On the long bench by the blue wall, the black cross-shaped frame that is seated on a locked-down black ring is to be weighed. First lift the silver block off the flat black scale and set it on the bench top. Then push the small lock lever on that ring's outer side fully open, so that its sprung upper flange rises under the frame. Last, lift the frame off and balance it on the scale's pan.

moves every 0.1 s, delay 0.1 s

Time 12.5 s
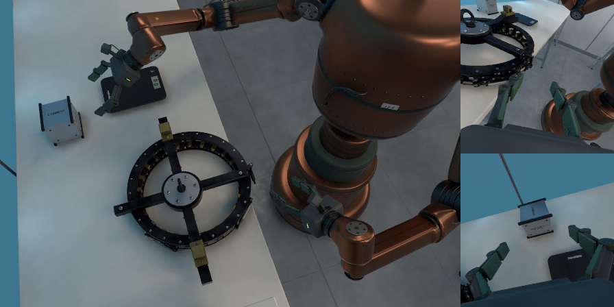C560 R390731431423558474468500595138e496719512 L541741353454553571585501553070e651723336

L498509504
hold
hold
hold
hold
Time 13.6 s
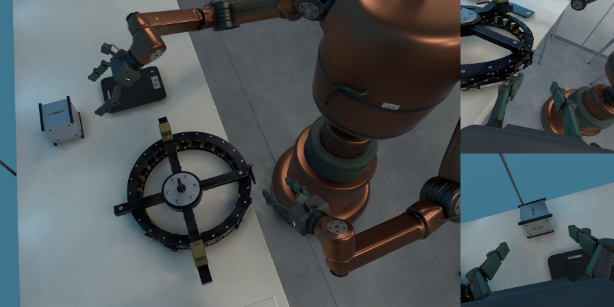C560 R391731431423558474468500595138e496718512 L537748357459556572587500550070e644723339

L481511516
L487506517
L493503518
L500501514
L506500512
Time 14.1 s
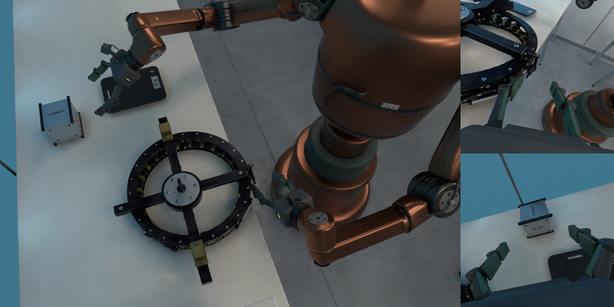C560 R390731431423558474467500595138e496718512 L529752364459556572587500549070e638724343

L510500510
L512500511
L511500513
L510500515
L506500518
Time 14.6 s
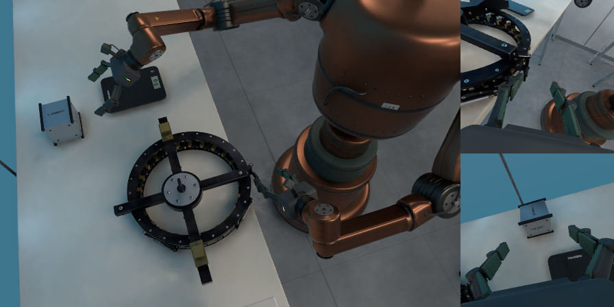C560 R391731431423558474467500595138e496718512 L532753369458556572586500550070e643727343

L504500518
L502500516
L501500512
hold
hold
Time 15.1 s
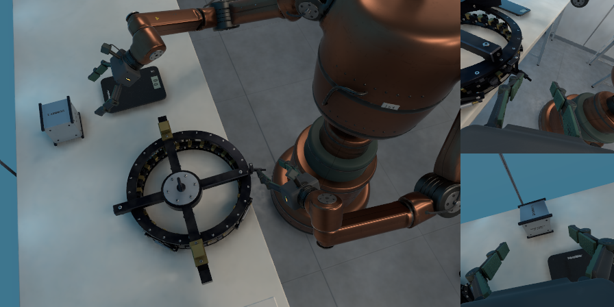C560 R390731431423558474468500595138e496718512 L534752376459556572587500550070e646730345

L500501502
hold
hold
R504496494500499500500 L505496496
R510492487500498500500 L512490490
R519486473500496500500 L524480480e517496489
